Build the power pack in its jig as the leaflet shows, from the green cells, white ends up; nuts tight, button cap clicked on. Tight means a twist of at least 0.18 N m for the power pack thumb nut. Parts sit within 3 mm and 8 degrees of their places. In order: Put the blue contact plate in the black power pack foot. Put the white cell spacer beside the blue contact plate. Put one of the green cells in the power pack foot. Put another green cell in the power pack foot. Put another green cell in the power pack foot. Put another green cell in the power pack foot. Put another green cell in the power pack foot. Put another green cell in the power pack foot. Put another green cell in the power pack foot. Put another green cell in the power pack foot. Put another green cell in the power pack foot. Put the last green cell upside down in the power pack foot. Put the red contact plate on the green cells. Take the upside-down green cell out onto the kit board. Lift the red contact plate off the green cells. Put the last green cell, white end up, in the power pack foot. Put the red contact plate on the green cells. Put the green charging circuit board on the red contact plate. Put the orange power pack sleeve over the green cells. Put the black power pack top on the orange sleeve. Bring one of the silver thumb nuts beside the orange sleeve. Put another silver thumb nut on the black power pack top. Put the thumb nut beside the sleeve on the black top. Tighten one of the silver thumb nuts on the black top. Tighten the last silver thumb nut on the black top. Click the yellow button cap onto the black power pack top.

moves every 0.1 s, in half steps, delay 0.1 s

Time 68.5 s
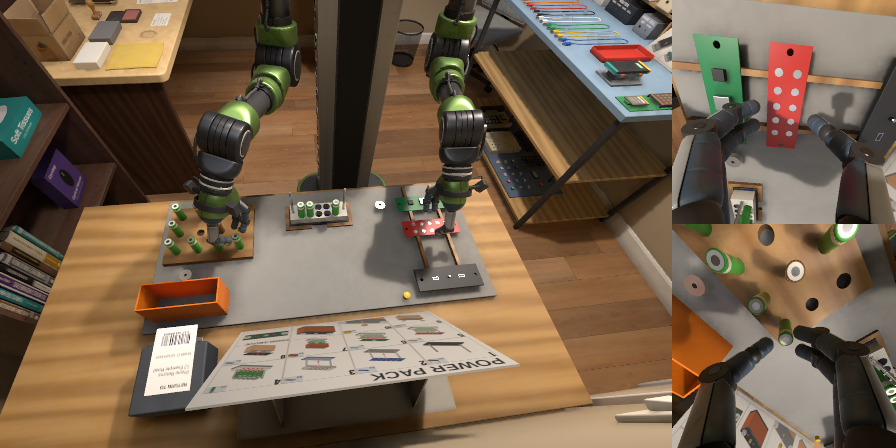C557 R444651338500600500543500590022t500480646i512519646m488519646e465608439 L566658357499600502513502401052t500535646i512466647m488466647e575608459

hold
R501504501499500501500
Rt500505500i500497500m500496500
Ri500496500m500495500
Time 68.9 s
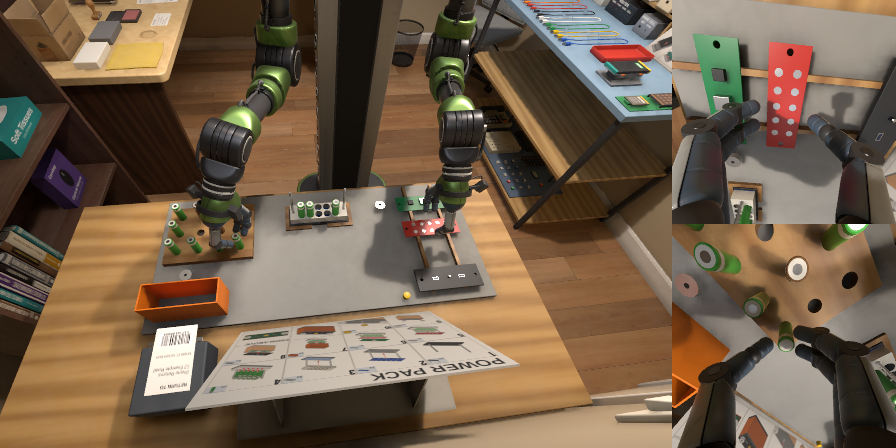C557 R444654338500600500543500590022t500480646i512519646m488519646e465608439 L566658357499600502513502401052t500535646i512466647m488466647e575608459

Rt500506500i500496500
Rt500506500i500496500m500495500
Ri500496500m500495500
Rt500501500i500499500m500495500
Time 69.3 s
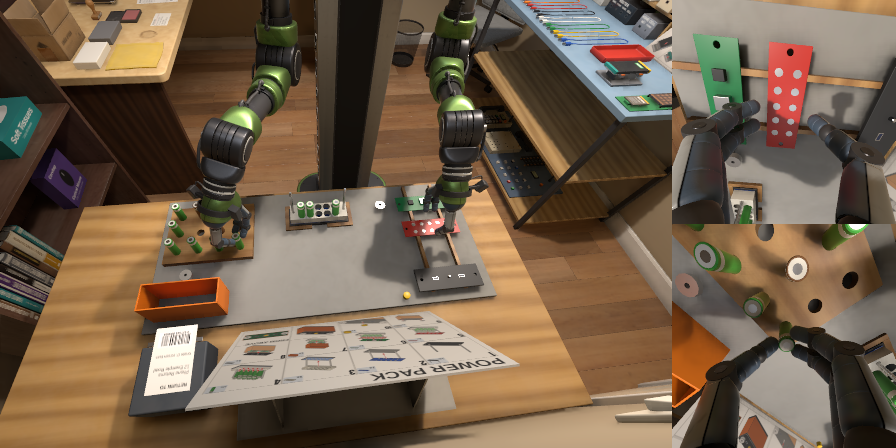C557 R444654338500600500543501590011t500486646i512515647m488514647e465608439 L566658357499600502513502401052t500535646i512466647m488466647e575608459

R500498503t500504498i500498499m500498499
Rt500507497i500496498m500497498
R500494503t500505498i500498499m500499499
R501476501m500498499
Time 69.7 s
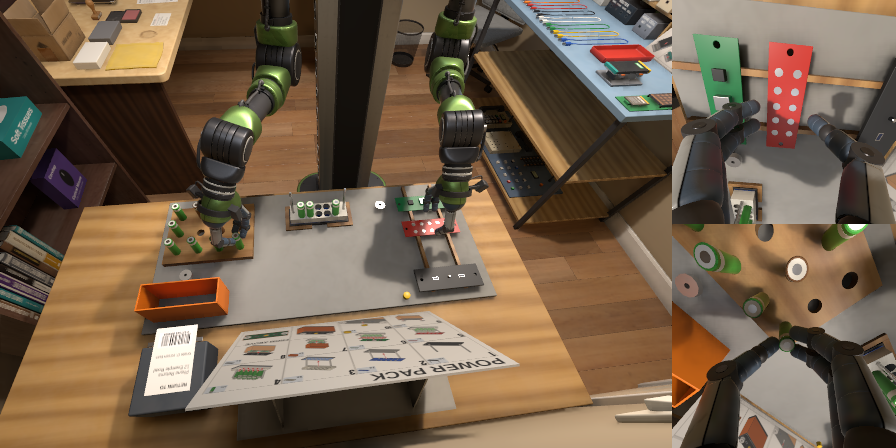C557 R444654338500600500543500590010t500487646i512514646m488514647e465608439 L566658357499600502513502401052t500535646i512466647m488466647e575608459

R501450501i500497499
R501412501
R503382503
R513364510499500499500
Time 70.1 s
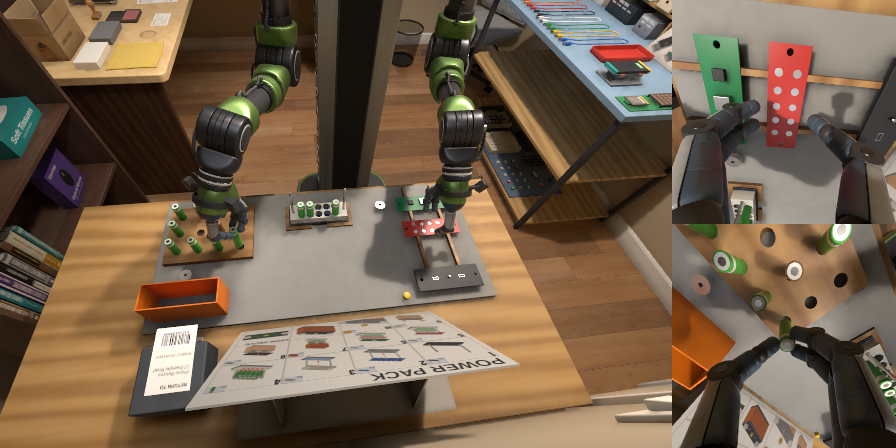C557 R444645338500600499543501590010t500487646i512515646m488514647e465608439 L566658357499600502513502401052t500535646i512466647m488466647e575608459

R530366521497500500500i500496499m500497499
R561396541493500499500t500505498m500496498
R592432560490500499500i500495498m500495498
R613468576489500497500
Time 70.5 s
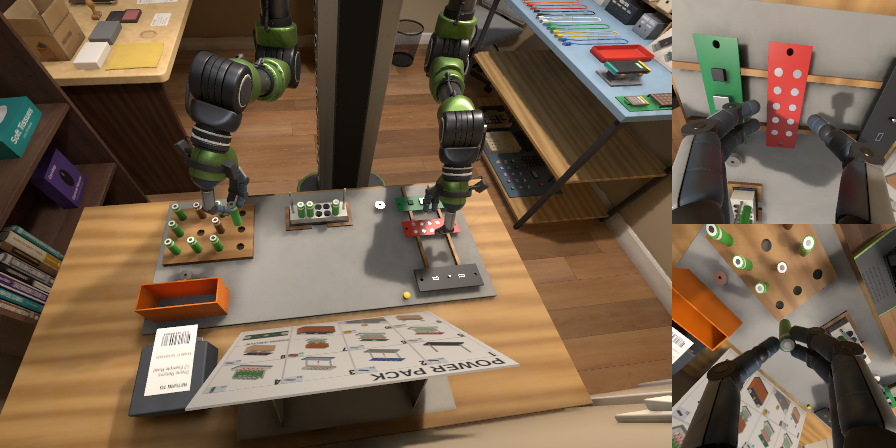C557 R450625342500600496543503590010t500487645i512514646m488514646e465607436 L566658357499600502513502401052t500535646i512466647m488466647e575608459

R625486582487500499500m500496499
R626496583486500497500
R628500582486500497500
R628502582486500497500
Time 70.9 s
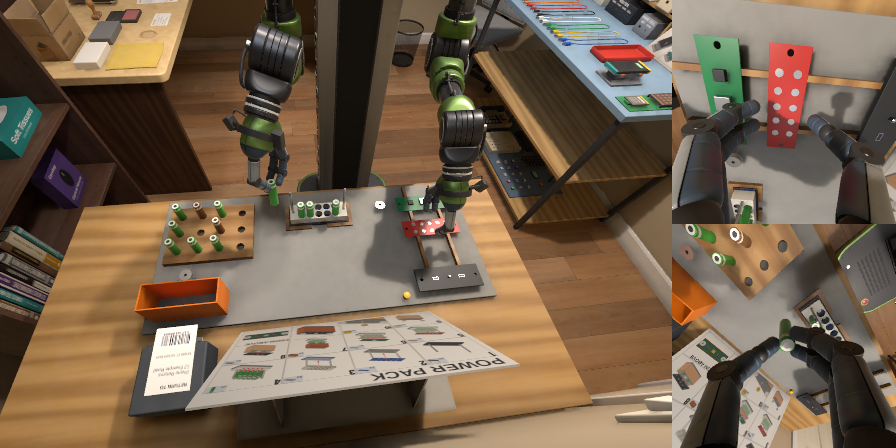C557 R467623353500599490544509590009t500487645i512514646m488514646e467608451 L566658357499600502513502401052t500535646i512466647m488466647e575608459

R622508579486500497500
R595538563
R562572542494498497500
R531600520
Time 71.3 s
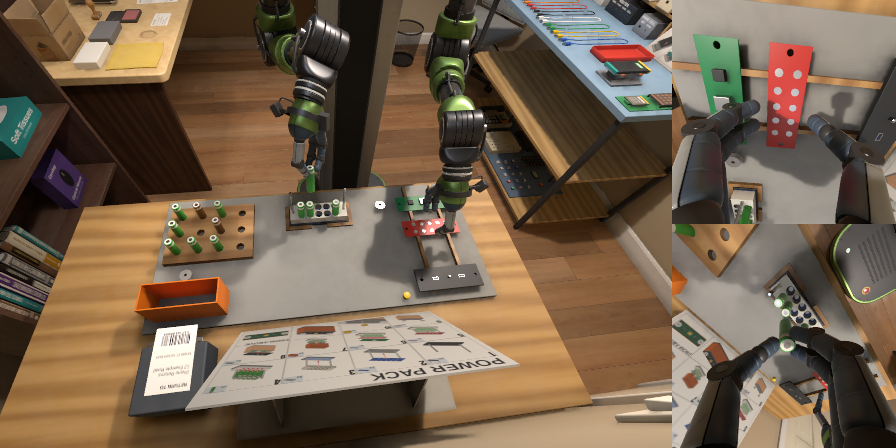C557 R488626366501598481544516588009t500487645i512514646m488514646e462608463 L566658357499600502513502401052t500535646i512466647m488466647e575608459

R514606506
R506588491499500499500
R503566483
R501536484
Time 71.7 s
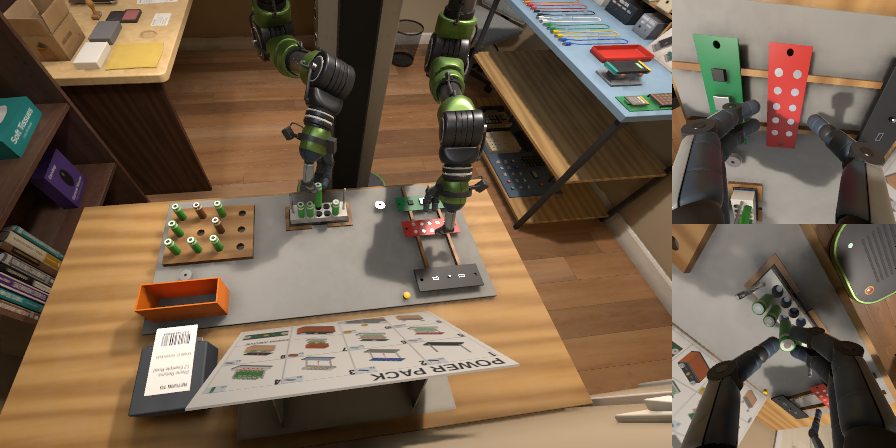C557 R491642367502598481543516589009t500487645i512514646m488514646e458607468 L566658357499600502513502401052t500535646i512466647m488466647e575608459

R501518490
hold
hold
R500500503
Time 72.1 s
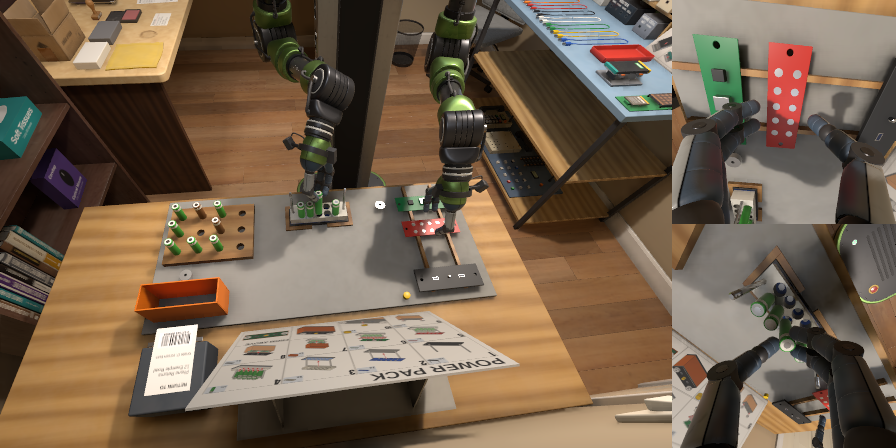C557 R491645365502598481544516588009t500487645i512514646m488514646e459607467 L566658357499600502513502401052t500535646i512466647m488466647e575608459

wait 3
R499502499503500497500
R499506496506500497500
R499508496
R500508497
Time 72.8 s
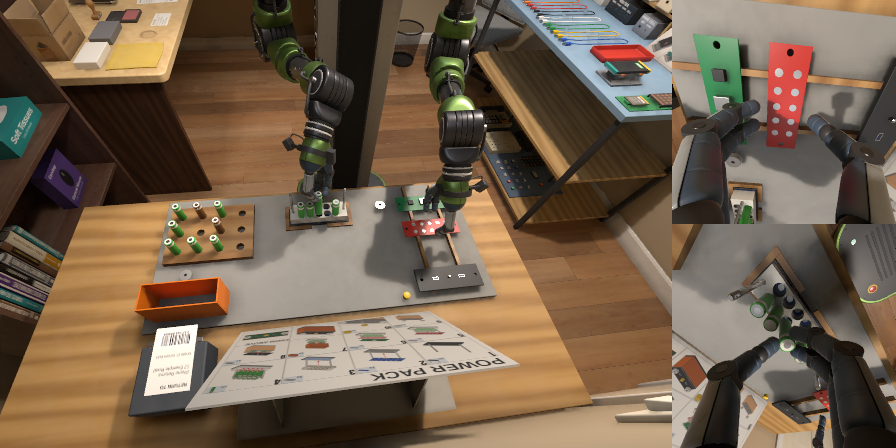C557 R491646364503598482544515589009t500487645i512514646m488514646e459607467 L566658357499600502513502401052t500535646i512466647m488466647e575608459

R500504503
R499500507
R499500510
hold
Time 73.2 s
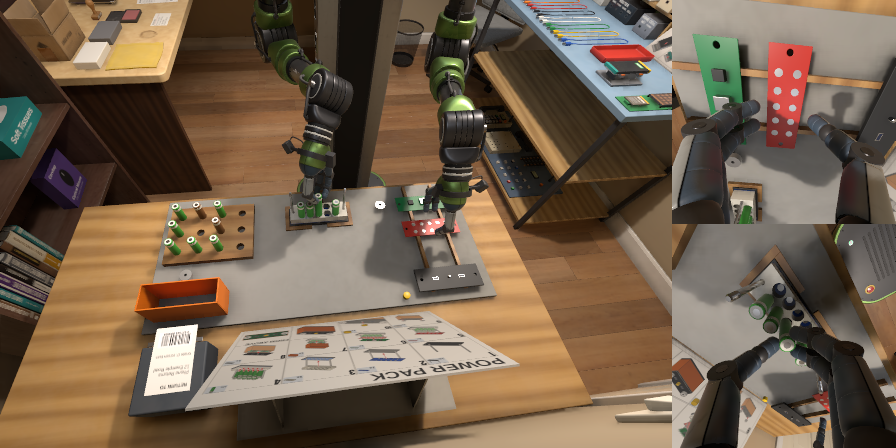C557 R491647364503599483544514589009t500487645i512514646m488514646e460607466 L566658357499600502513502401052t500535646i512466647m488466647e575608459

R500502503506500500500
R501504493513500501500
R501506484523500503500
R503506480525500503500
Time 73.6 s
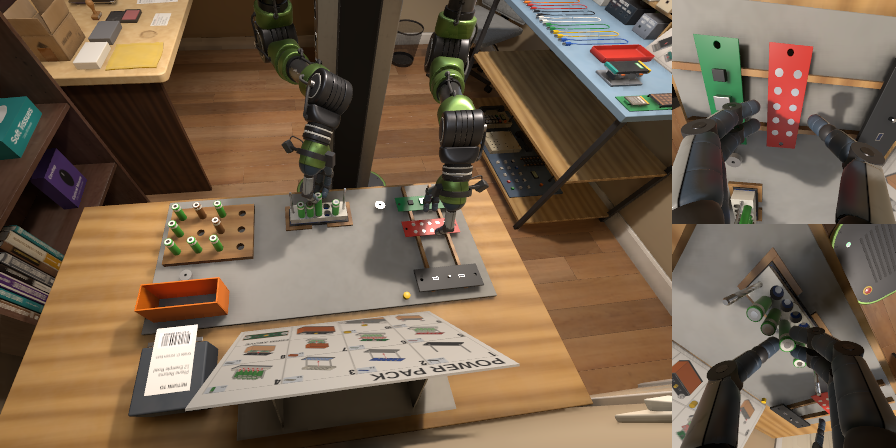C557 R491647365503599486544511589009t500487645i512514646m488514646e460607465 L566658357499600502513502401052t500535646i512466647m488466647e575608459

R503504486521500501500
R501502493513500501500
hold
hold
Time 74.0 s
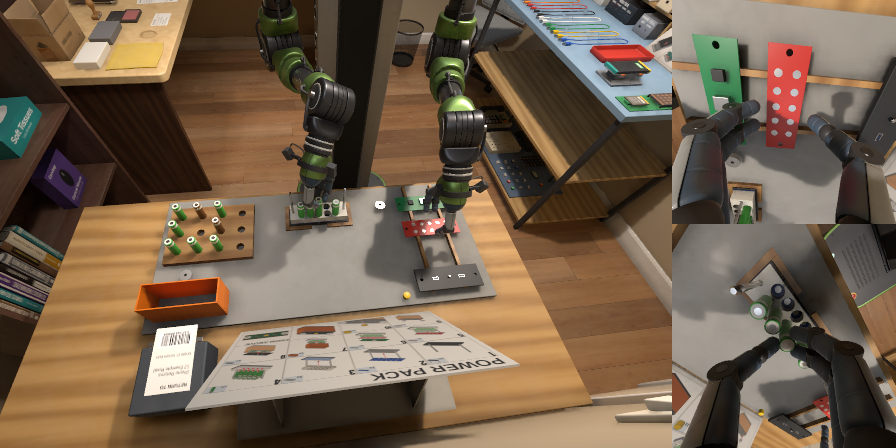C557 R492649362502600498544501590009t500487645i512514646m488514646e464608458 L566658357499600502513502401052t500535646i512466647m488466647e575608459

hold
hold
R501510499503500500500
R500518497507500501500t500503499i500497499
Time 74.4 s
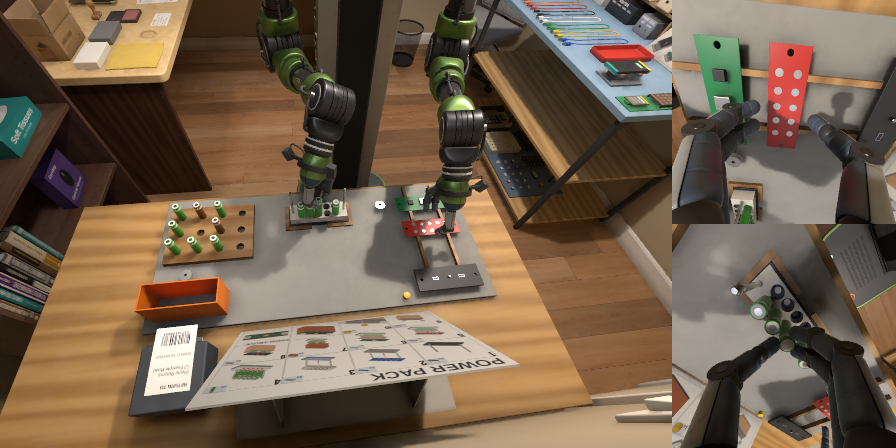C557 R492649362502600498544501590009t500487645i512514646m488514646e465608457 L566658357499600502513502401052t500535646i512466647m488466647e575608459

R500518497508500500500t500501500i500499500m500499500
Rt500499500i500501500m500501500
Rt500498500i500502500m500502500
Rt500497500i500503500m500503500
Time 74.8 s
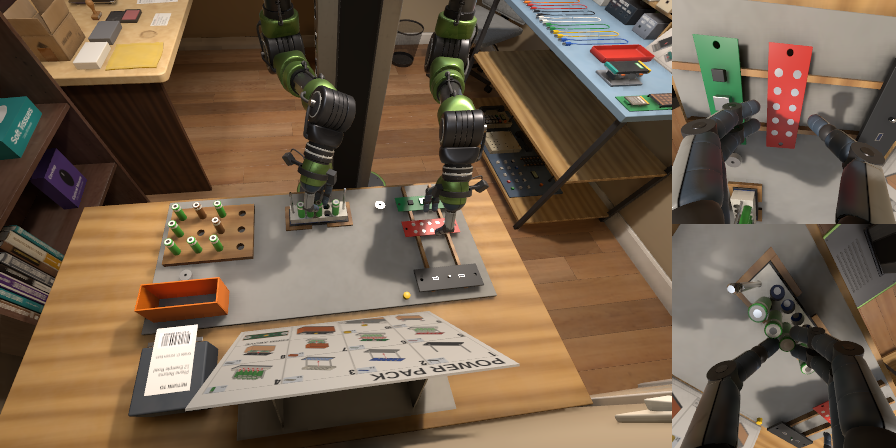C557 R492651362502600502544498590010t500487646i512515646m488514647e465608455 L566658357499600502513502401052t500535646i512466647m488466647e575608459

hold
Rm500502500
Rt500498500i500499500
R500496500i500499500
R500478500
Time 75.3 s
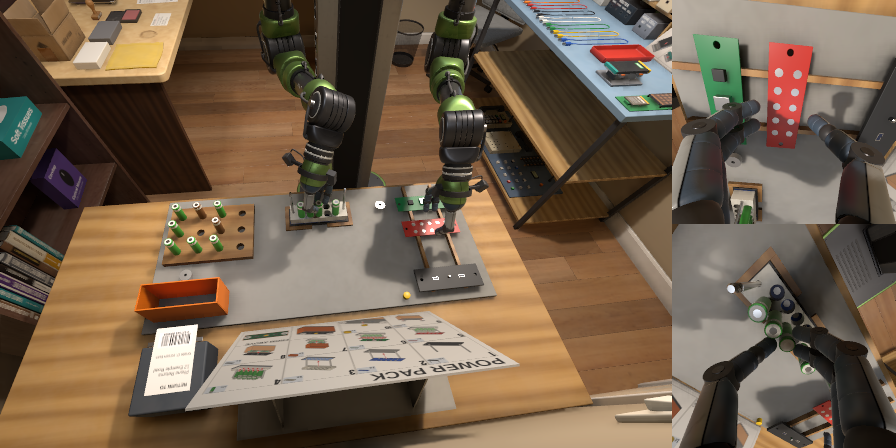C557 R492651362502600503544497590017t500483646i512517646m488517647e465608455 L566658357499600502513502401052t500535646i512466647m488466647e575608459

R499454501t500497500i500502500m500502500
R484426501
R466410503499502501500
R426428503499506501500
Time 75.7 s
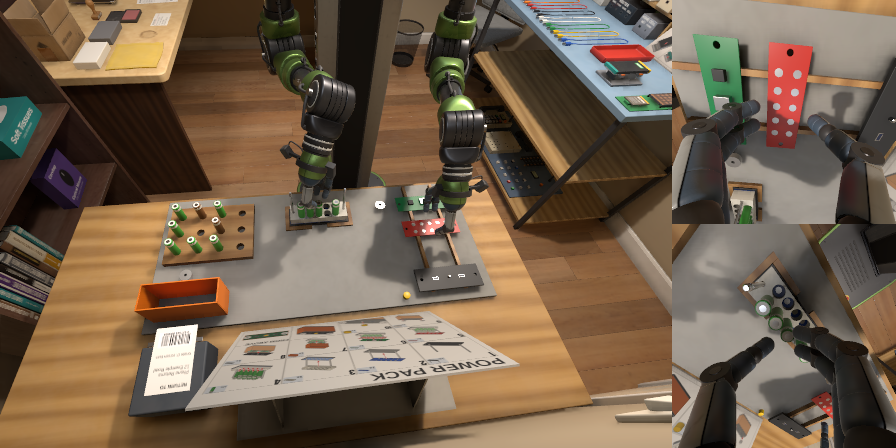C557 R490644361502600502544497590021t500480646i512518646m488519647e466608454 L566658357499600502513502401052t500535646i512466647m488466647e575608459

R393458503499510501500
R366484505500514503500
R356494503500514503500
R353498503499514501500
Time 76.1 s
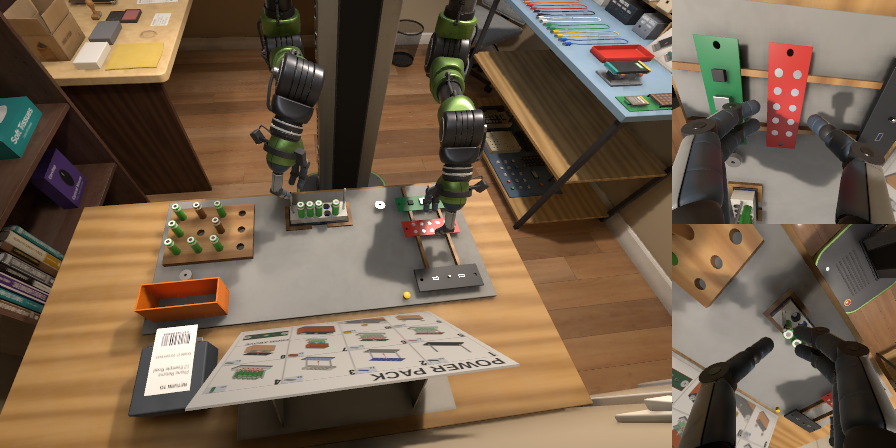C557 R473636361502600502549498587022t500480646i512519647m488519647e466608456 L566658357499600502513502401052t500535646i512466647m488466647e575608459

R354500505499514501500
R354500505497514503500
R354502505499514504500
R360516505499514504500
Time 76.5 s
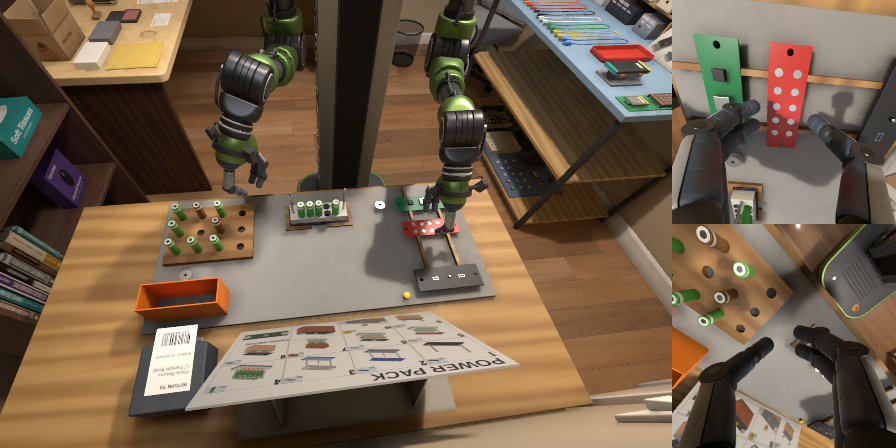C557 R450636362502600501555498583022t500480646i512519647m488519647e467608457 L566658357499600502513502401052t500535646i512466647m488466647e575608459

R373532503499512504500
R408548502
R445554502499506501500
R477544503
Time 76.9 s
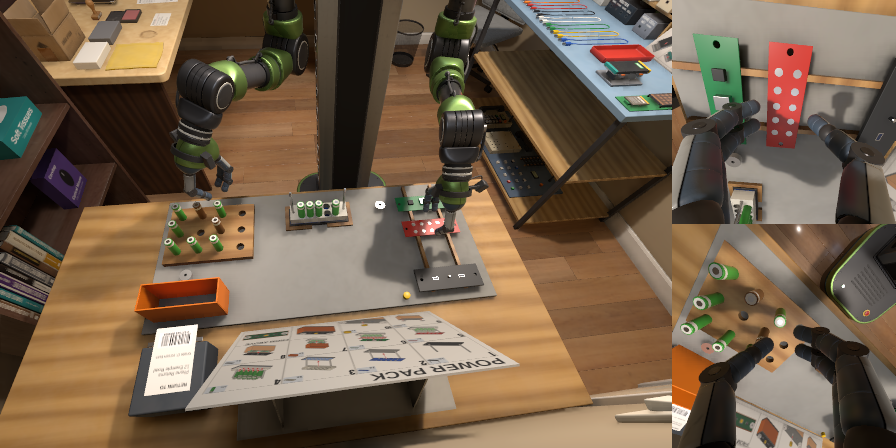C557 R431641362500600501560499580022t500480646i512519647m488519647e468608454 L566658357499600502513502401052t500535646i512466647m488466647e575608459

R494526503
R500510503
hold
hold
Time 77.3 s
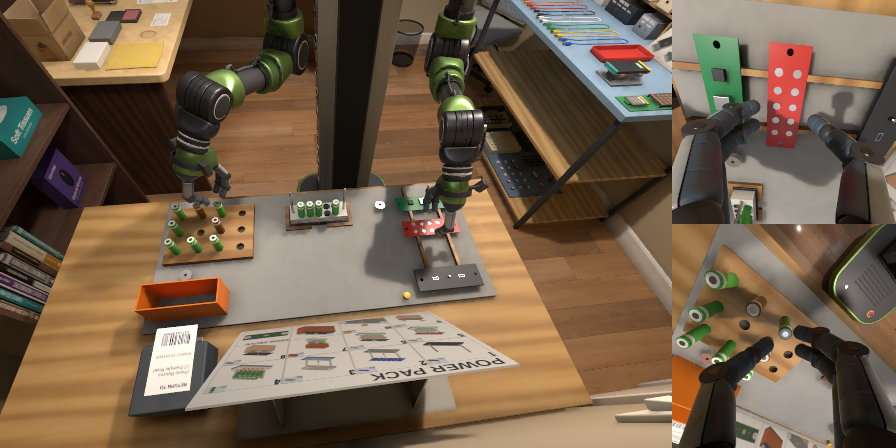C557 R428646362500600500561500579022t500480646i512519647m488519647e468608455 L566658357499600502513502401052t500535646i512466647m488466647e575608459

hold
R501516501
R503530500500498503500
R501540501
R501538501
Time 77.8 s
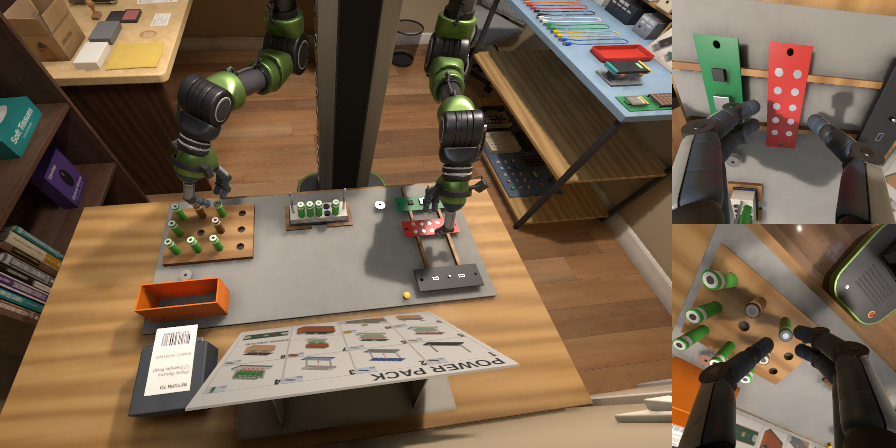C557 R428649362500600500561500579022t500480646i512519647m488519647e468608455 L566658357499600502513502401052t500535646i512466647m488466647e575608459

R501526501
R501514501
hold
Rt500505500i500496500m500495500
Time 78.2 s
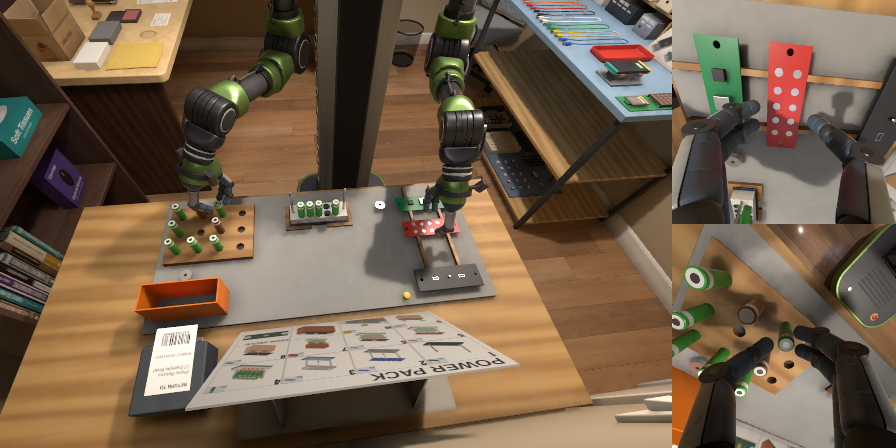C557 R429654362499600500561500579022t500480646i512519647m488519647e468608456 L566658357499600502513502401052t500535646i512466647m488466647e575608459

Rt500506500i500495500
Rt500506500m500495500
Rt500506500i500495500m500494500
Rt500502500i500498500m500498500
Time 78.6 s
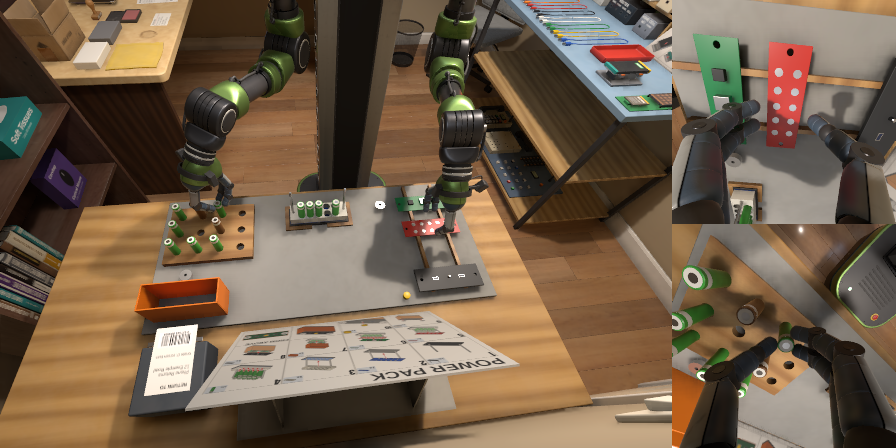C557 R429654362499600500561500579012t500485646i512515647m488515647e469608456 L566658357499600502513502401052t500535646i512466647m488466647e575608459

Rt500504498i500498499m500497499
R500496503t500506497i500497498m500496498
R500480503
R500456503t500506498i500495499m500494498
R501422501
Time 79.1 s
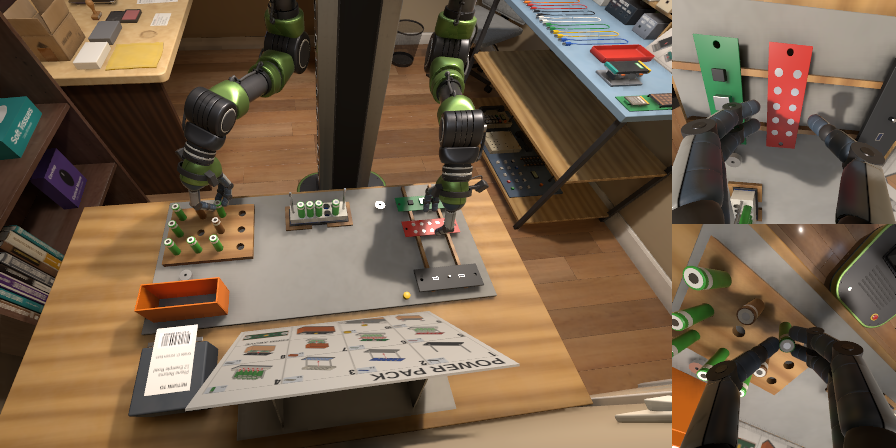C557 R429653362499600500561500579010t500487645i512514646m488514647e469608456 L566658357499600502513502401052t500535646i512466647m488466647e575608459

R503392500
R508374500500498500500
R520370503499494499500
R551392508497484500500
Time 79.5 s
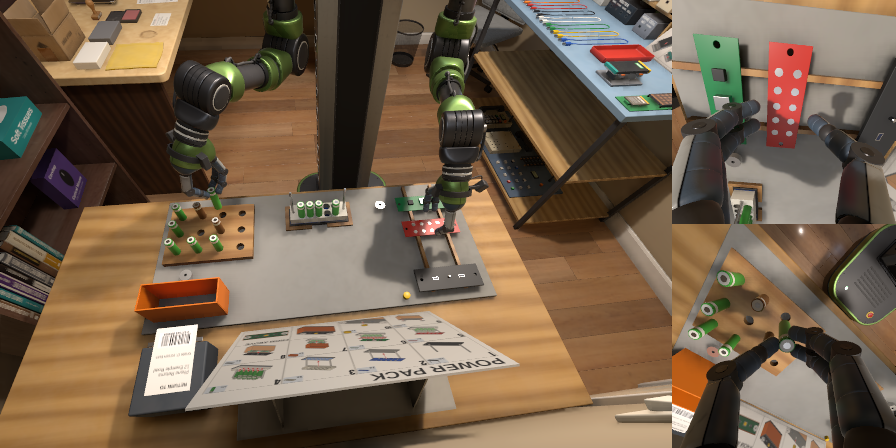C557 R429638361499600500561501580009t500487645i512513647m488513647e467608453 L566658357499600502513502401052t500535646i512466647m488466647e575608459

R586420512493472501500
R616454517492464503500
R632478518492458503500
R636492517490456501500
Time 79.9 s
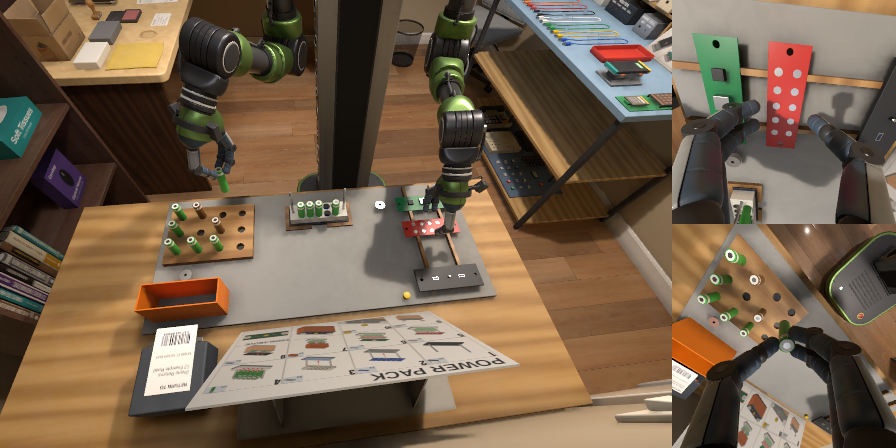C557 R440624363498600497550504586009t500487645i512513647m488513647e468608455 L565658357499600502513502401052t500535646i512466647m488466647e575608459

R639500516490456501500
R637502515489456500500
R639502516489456500500
R639502516489454500500
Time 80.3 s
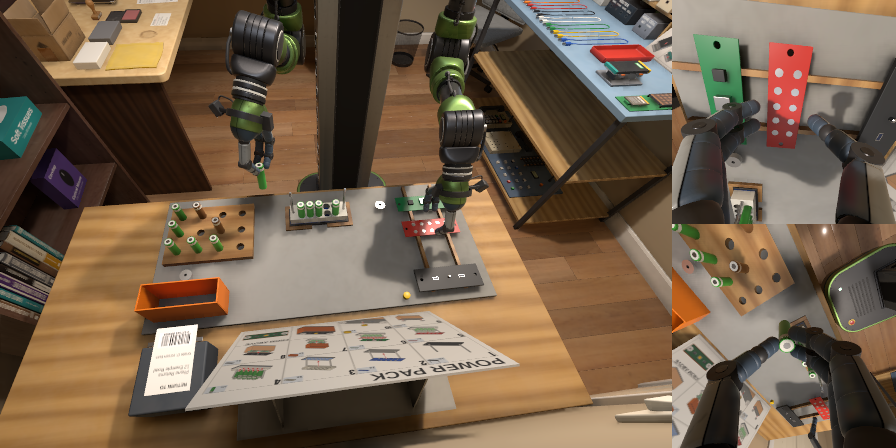C557 R460623365498600491530509595009t500487645i512513647m488513647e467608464 L566658357499600502513502401052t500535646i512466647m488466647e575608459

R639502516490454501500
R636508517490456501500
R626520515490458501500
R592550512493470499500
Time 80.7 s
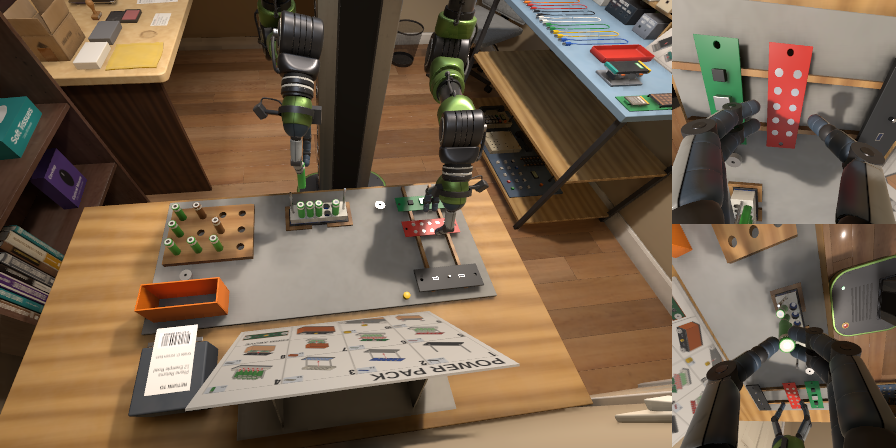C557 R485623367499599484502516599009t500487645i512513647m488513647e462607468 L566658357499600502513502401052t500535646i512466647m488466647e575608459

R554580508496482499500
R521598501
R506600497
R503580489
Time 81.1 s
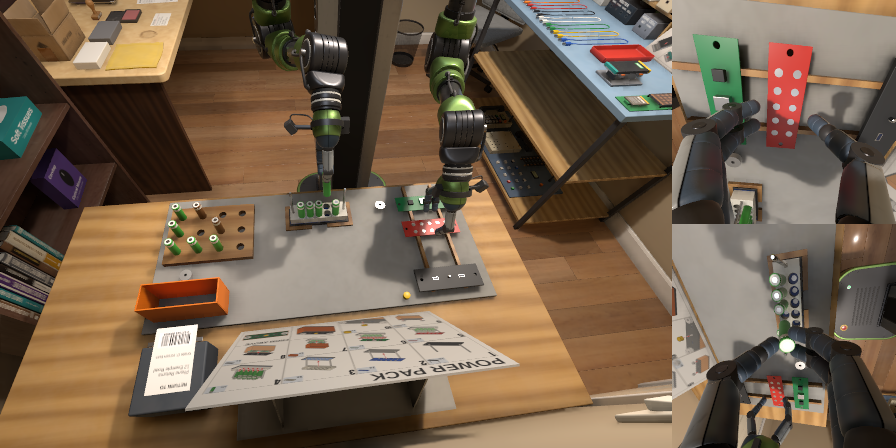C557 R497634368501598482489518598009t500487645i512513647m488513647e458606470 L566658357499600502513502401052t500535646i512466647m488466647e575608459

R503558483
R503532486
R501516493
R501506499
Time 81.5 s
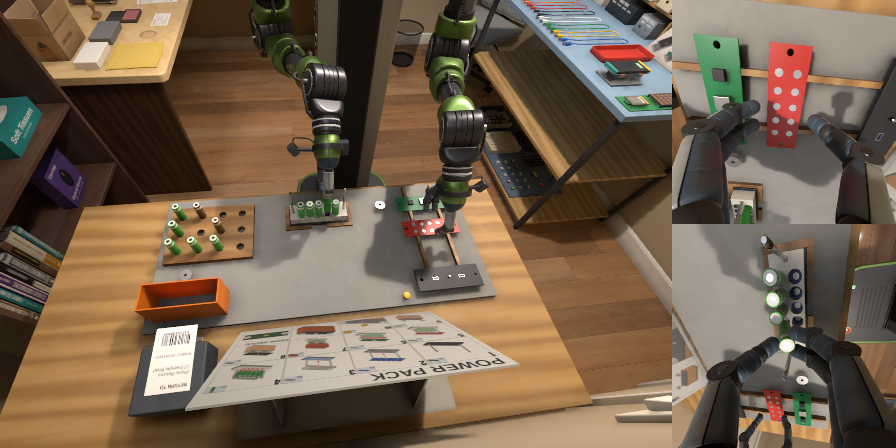C557 R497645366501598482489518598009t500487645i512513647m488513647e458606471 L566658357499600502513502401052t500535646i512466647m488466647e575608459

hold
hold
hold
R500502497501500501500
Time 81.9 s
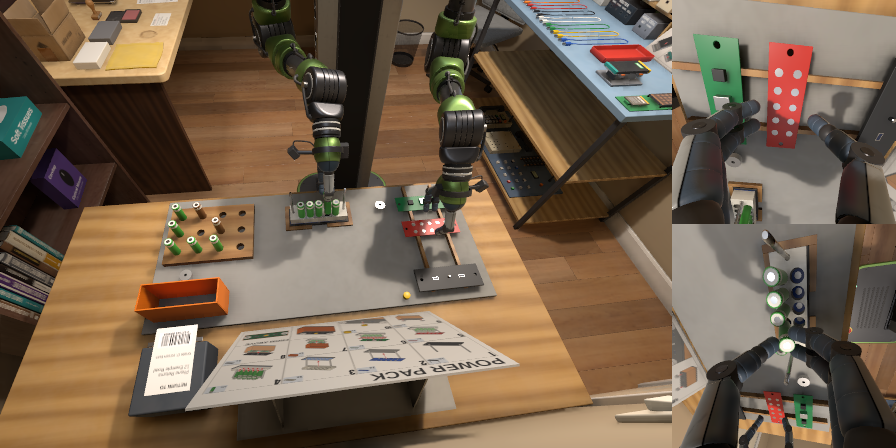C557 R497646366501598481489519598009t500487645i512513647m488513647e458606471 L566658357499600502513502401052t500535646i512466647m488466647e575608459

R500504494504502504500
R500506494
R500506497
R500504503501500501500
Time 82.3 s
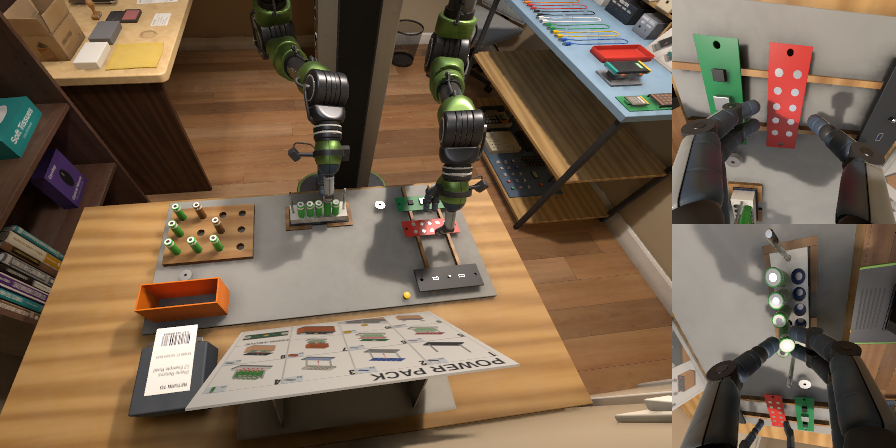C557 R497647365500599483489517598009t500487645i512513647m488513647e459607469 L566658357499600502513502401052t500535646i512466647m488466647e575608459

R499502507
R499500510
R500500508501500501500
R501502501507500501500
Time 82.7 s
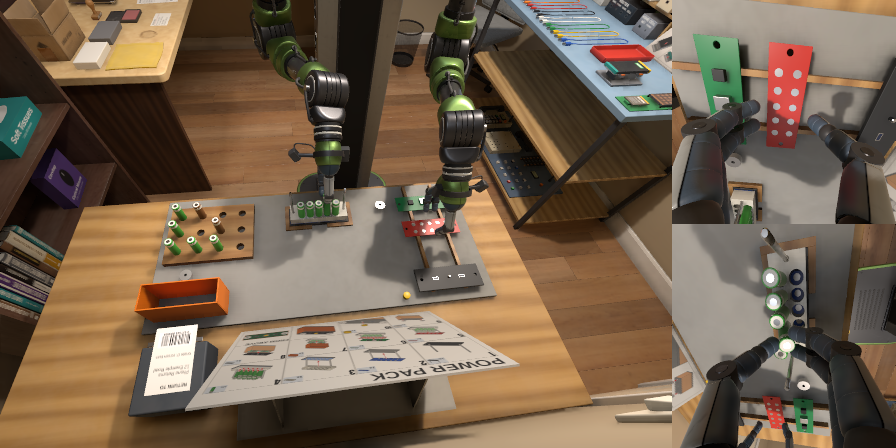C557 R497647366499599484489516598009t500487645i512513647m488513647e458607469 L566658357499600502513502401052t500535646i512466647m488466647e575608459

R501504493513500501500
R501506484521500501500
R503506480525500503500
R501504484521500501500
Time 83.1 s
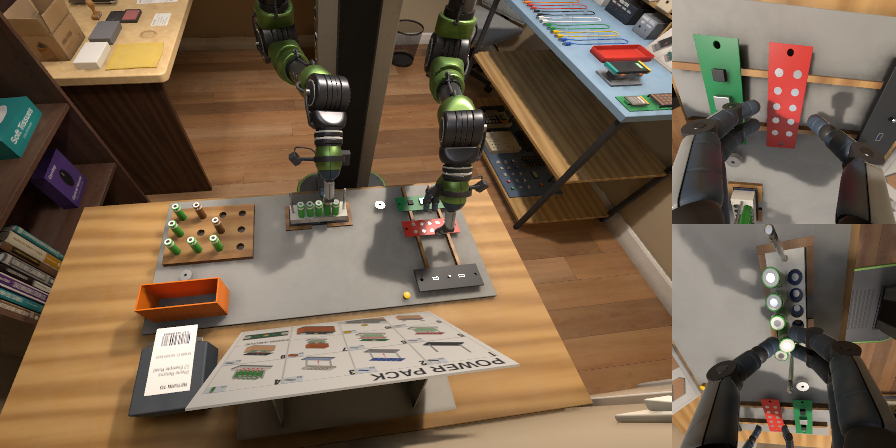C557 R497648364498600491489508599009t500487645i512513647m488513647e460607466 L566658357499600502513502401052t500535646i512466647m488466647e575608459

R501500493513500501500
R500498500
hold
hold
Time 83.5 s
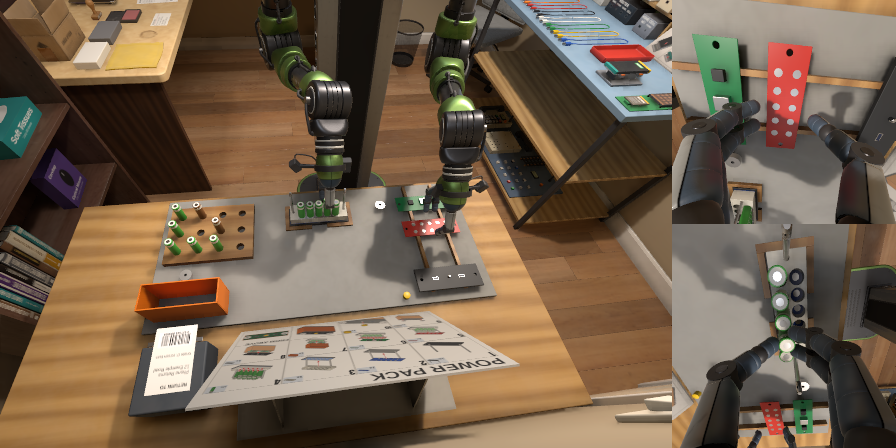C557 R497649363497600499489501599009t500487645i512513647m488513647e464608459 L566658357499600502513502401052t500535646i512466647m488466647e575608459

hold
R500502497504500501500
R501504496507500501500t500504499m500495498
R501504496507500501500t500501500i500499500m500498500
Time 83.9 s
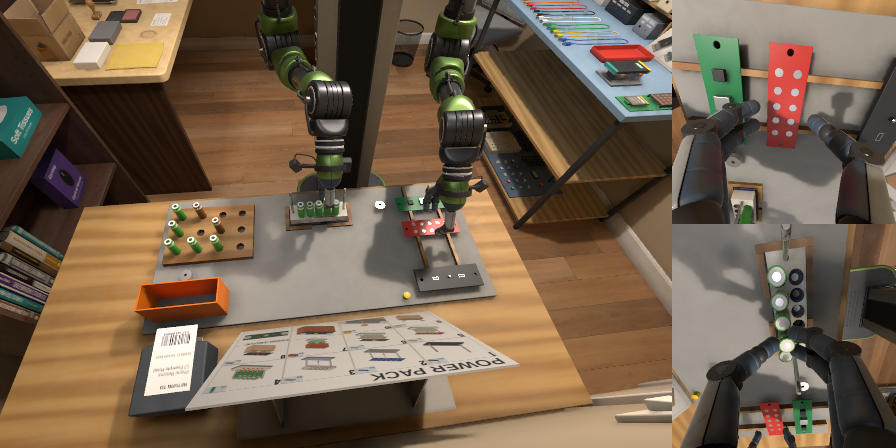C557 R497649363497600500489499599009t500487645i512513647m488513647e464608459 L566658357499600502513502401052t500535646i512466647m488466647e575608459

Rt500499500i500501500m500501500
Rt500498500i500502500m500502500
Rt500497500i500504500m500504500
hold
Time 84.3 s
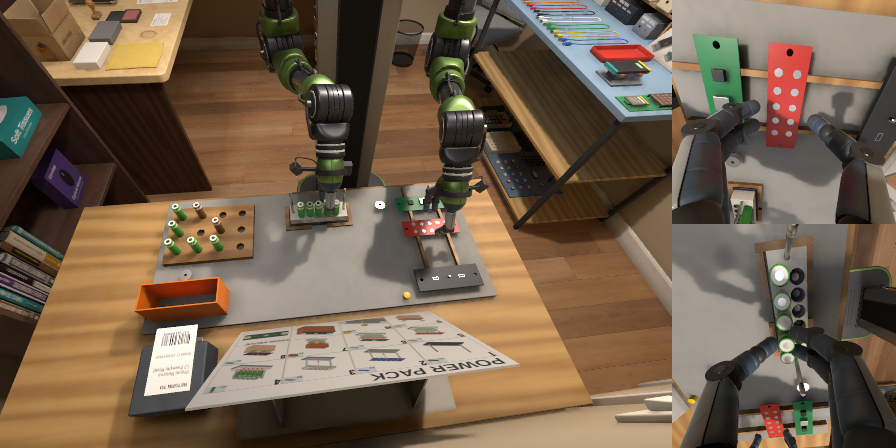C557 R498649362497600503489497599013t500485646i512515647m488515647e465608457 L566658357499600502513502401052t500535646i512466647m488466647e575608459

Rt500498500m500502500
hold
R499496501
R499480501
R496460501t500497500i500502500m500502500
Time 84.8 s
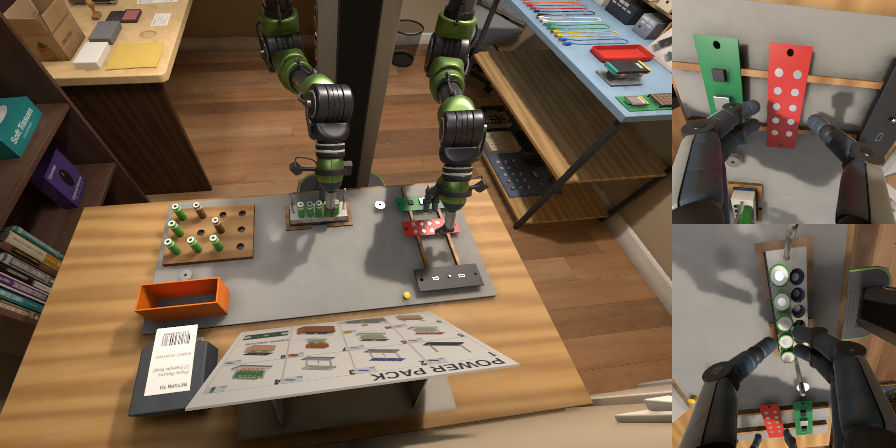C557 R498649362497600503489497599018t500483646i512517647m488517647e465608457 L566658357499600502513502401052t500535646i512466647m488466647e575608459

R484434496500504500500
R465422490500510500500
R431438476499520499500m500500499
R402464465499528499500
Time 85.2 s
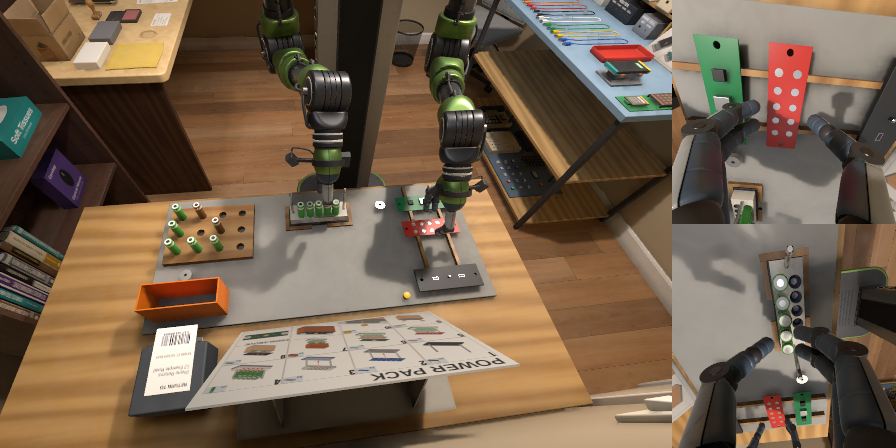C557 R495641361497600503491497600022t500480646i512519647m488519647e466608455 L566658357499600502513502401052t500535646i512466647m488466647e575608459

R382488457499534499500
R374496454497536500500
R370498452497538500500
R370498452497538500500
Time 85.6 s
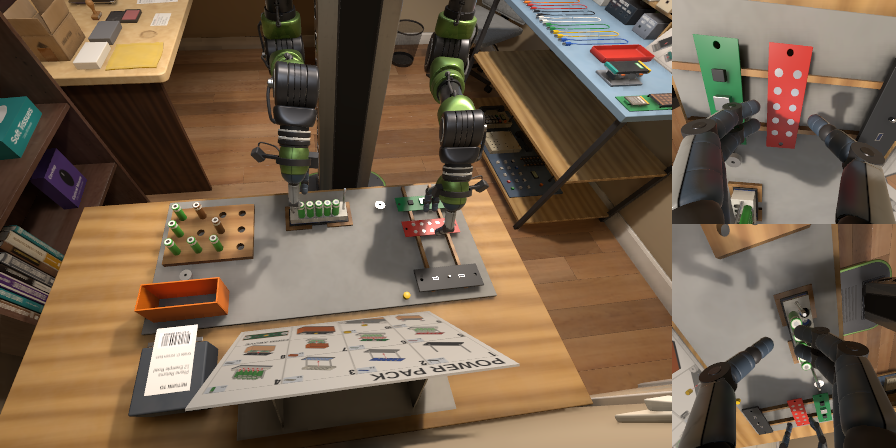C557 R478637355499600502508498600022t500480646i512519647m488518646e467608452 L566658357499600502513502401052t500535646i512466647m488466647e575608459

R370498452497538500500
R371498454499538501500
R371498454497538503500
R373502455497536503500
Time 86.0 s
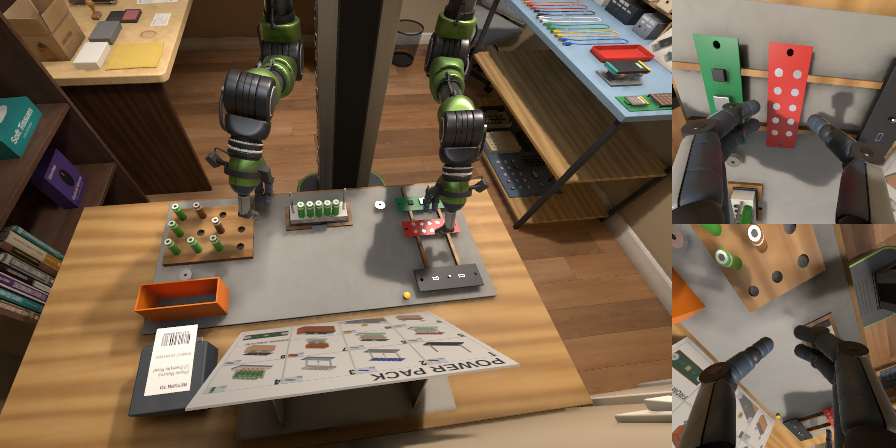C557 R457636346500600501529499596022t500480646i512519647m488519646e466608444 L566658357499600502513502401052t500535646i512466647m488466647e575608459

R380518457496534501500
R392536461497530500500
R424550472497522500500
R458552486499514501500
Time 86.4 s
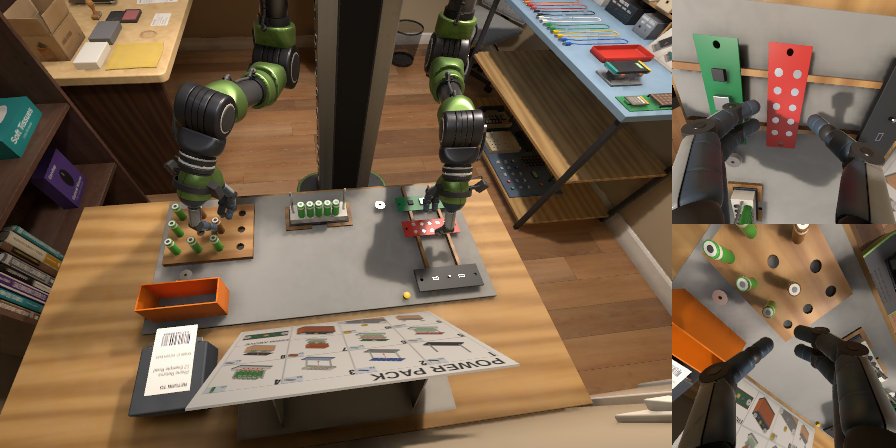C557 R437639339500600500547500588022t500480646i512519647m488519646e463607435 L566658357499600502513502401052t500535646i512466647m488466647e575608459

R484540496
R497522500
R501508501
hold
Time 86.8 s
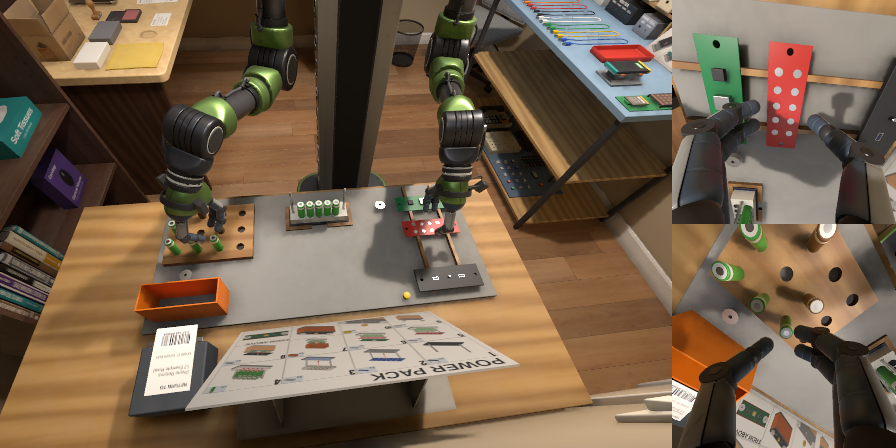C557 R432646337500600500553500585022t500480646i512519647m488519646e462607434 L566658357499600502513502401052t500535646i512466647m488466647e575608459

hold
hold
R500516503
R501530504
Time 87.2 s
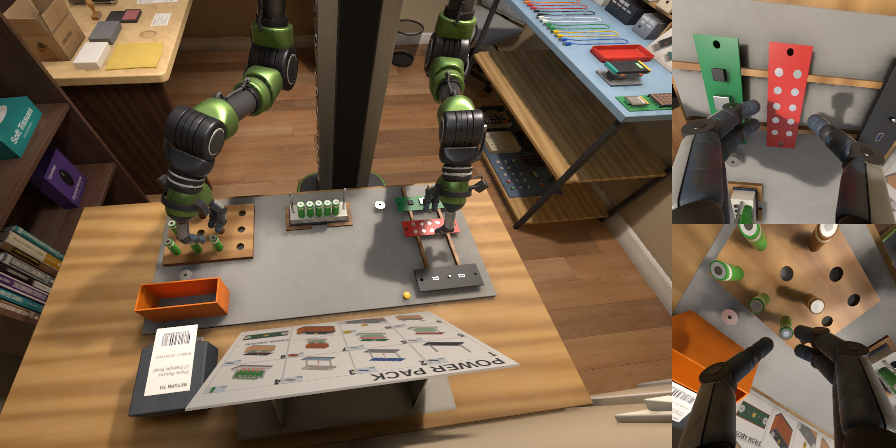C557 R432647337500600500553500585022t500480646i512519647m488519646e462607434 L566658357499600502513502401052t500535646i512466647m488466647e575608459

R501540504
R503538503
R501526501500498500500
hold
